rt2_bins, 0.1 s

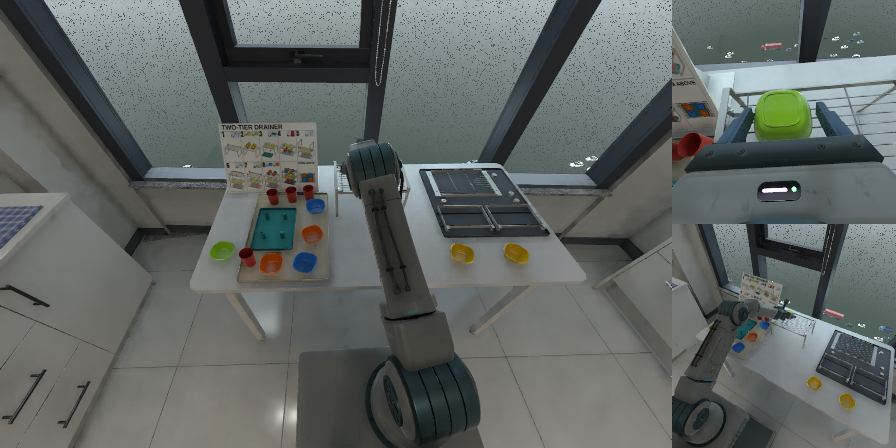R 870 15 149, 78 -4 -63, -4 -100 2, 91. Base. Camera 2 145 792, 66 -4 -75, -6 -100 0

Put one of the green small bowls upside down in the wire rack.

0 128 128 128 128 128 128 33 128 128 128
